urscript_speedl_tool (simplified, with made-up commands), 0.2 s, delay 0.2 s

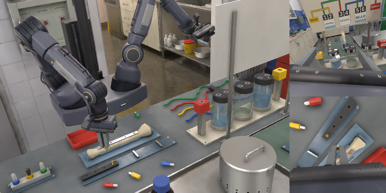R -214 656 874, 0 100 0, -97 0 26, 8. L 314 442 1376, 48 8 -88, -86 28 -44, 110. Base. Camera 741, -4 47 88, 100 9 0

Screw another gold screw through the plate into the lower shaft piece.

right: speedl(in_tool([-0.123, -0.034, 0.013, -0.01, 0.00, -1.31]), a=5)
right: rq_move(255)
left: speedl(in_tool([0.000, 0.000, 0.000, 0.00, 0.00, 0.00]), a=5)
left: rq_move(0)
set_base([0.000, 0.000, 0.00])
